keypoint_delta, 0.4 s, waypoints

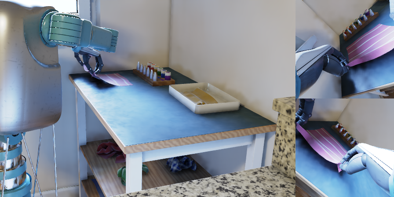R -249 431 1737, 10 99 5, 90 -11 43, 0, tips 16 42 122, 21 57 124, 4 58 125. L -326 433 1910, 9 99 6, -82 10 -56, 1, tips 16 -41 122, 21 -57 124, 5 -58 124. Base. Camera 508, 1 31 95, 100 -2 0

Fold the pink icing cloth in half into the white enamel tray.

R509457497521498509512496505t500503498i500497499m500498499 L507456493520498513513496508t500497499i500503499m500500500 B500500500
